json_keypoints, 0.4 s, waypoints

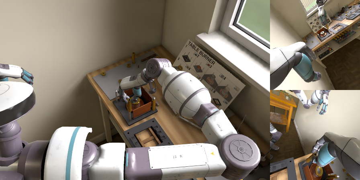R 491 -346 199, 0 3 -100, 26 97 3, 9, tips 21 43 153, 34 72 154, 9 73 154. L 501 170 257, 1 0 -100, -49 87 0, 58, tips 21 -19 153, 30 -97 154, 6 -97 155. Base. Camera -247 -382 1100, 66 1 -75, 1 -100 0
{"right": {"points": [490.8, -350.1, 319.4, 486.8, -360.1, 199.0, 494.2, -332.3, 199.9], "thumb": [21.5, 43.4, 152.5], "index": [33.9, 72.4, 154.0], "middle": [8.8, 72.8, 153.9]}, "left": {"points": [500.2, 170.3, 377.1, 481.8, 203.8, 256.9, 520.2, 136.2, 257.3], "thumb": [21.4, -18.9, 152.8], "index": [29.7, -96.8, 154.4], "middle": [6.0, -97.2, 154.6]}, "base": [0.0, 0.0, 0.000]}

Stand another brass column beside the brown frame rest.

{"right": {"points": [490.5, -349.8, 257.9, 487.3, -355.4, 137.7, 494.2, -336.6, 138.3], "thumb": [21.5, 55.4, 148.5], "index": [32.3, 65.1, 151.4], "middle": [8.4, 67.1, 151.6]}, "left": {"points": [500.4, 169.9, 377.2, 481.9, 203.5, 257.1, 520.3, 135.9, 257.4], "thumb": [21.6, -18.6, 152.8], "index": [29.7, -96.4, 154.6], "middle": [6.0, -96.9, 154.1]}}
